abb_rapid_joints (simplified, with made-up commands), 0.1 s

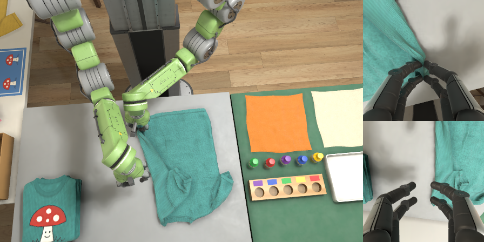R joints -17 -4 44 75 125 140 41, 502 -78 160, 9 0 -100, -20 98 -1, 29, tips 18 -23 147, 18 22 146, -18 22 147, -18 -22 147. L joints -52 -31 48 76 38 -110 162, 270 -66 38, 0 -9 -100, -26 -96 8, 0, tips 18 7 148, 18 -9 148, -18 -8 149, -18 8 149. Torso joints 800. Base. Camera 651 72 1179, -32 3 -95, 10 100 0
T_ROB_R: MoveAbsJ [-16.6,-4.4,43.7,74.5,125.0,139.7,40.7], v10, fine, tool0;
T_ROB_R: g_MoveTo 29.1;
T_ROB_R: Set_thumb [18.4,-22.7,146.5];
T_ROB_R: Set_index [18.4,22.5,146.3];
T_ROB_R: Set_middle [-18.4,22.2,146.8];
T_ROB_R: Set_ring [-18.4,-22.3,146.7];
T_ROB_L: MoveAbsJ [-52.1,-30.7,48.5,76.3,38.4,-109.7,162.4], v10, fine, tool0;
T_ROB_L: g_MoveTo 0.0;
T_ROB_L: Set_thumb [18.5,6.6,148.2];
T_ROB_L: Set_index [18.4,-9.0,148.2];
T_ROB_L: Set_middle [-18.4,-7.6,149.0];
T_ROB_L: Set_ring [-18.4,7.9,148.8];
Set_torso [800.1];
Set_base [0.0,0.0,0.0];

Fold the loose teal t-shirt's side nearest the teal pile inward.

T_ROB_R: g_MoveTo 29.3;
T_ROB_R: Set_index [18.4,22.5,146.2];
T_ROB_R: Set_middle [-18.4,22.3,146.7];
T_ROB_R: Set_ring [-18.4,-22.4,146.6];
T_ROB_L: MoveAbsJ [-52.1,-31.9,50.3,77.3,39.5,-111.8,163.6], v80, fine, tool0;
T_ROB_L: Set_thumb [18.5,-28.9,123.5];
T_ROB_L: Set_index [18.4,38.1,111.4];
T_ROB_L: Set_middle [-18.4,41.3,109.2];
T_ROB_L: Set_ring [-18.4,-40.8,110.1];
Set_base [0.1,0.0,0.0];
